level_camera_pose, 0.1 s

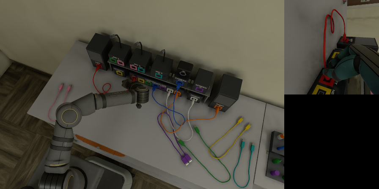R -69 963 518, 24 77 59, -93 0 37, 0, tips 15 31 104, 14 44 106, 6 38 53. Base. Camera 1000, -1 91 42, 100 1 0
R483741380524577559407500537000t500500500i500500500m500500500 B500500500

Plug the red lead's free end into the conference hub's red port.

R484741381525576560408500538000t499513495i502484493
